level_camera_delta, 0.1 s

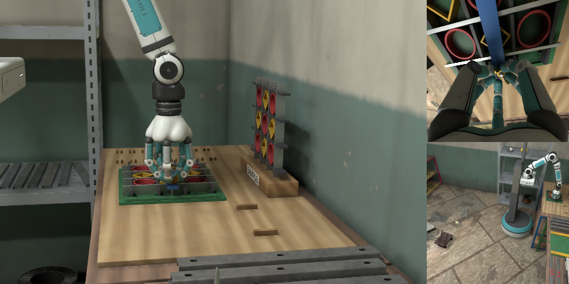R -98 345 1199, 1 100 -1, 57 -1 -82, 17, tips 0 -16 144, 21 -7 147, 17 11 144, -8 11 143, -11 -4 143. Base. Camera 414, 0 21 98, 100 -1 0

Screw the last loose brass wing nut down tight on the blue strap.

R507501505501493501581t500456503i538488500m521539503r473537504l453485504 B500500500
